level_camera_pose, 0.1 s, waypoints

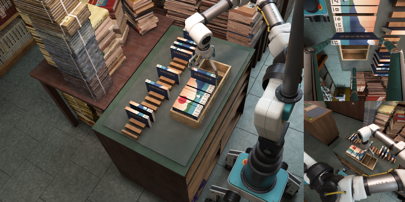R 113 1210 1038, 12 97 20, -48 -12 87, 153, tips 0 -86 200, 77 45 200, -63 37 203. Base. Camera 1397, -12 81 57, 99 15 0
R528802509512597520452488587153t500500500i500500500m500500500 B500500500

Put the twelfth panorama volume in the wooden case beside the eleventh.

R528806509512597520452488587138t499509502i490489503 B500499500
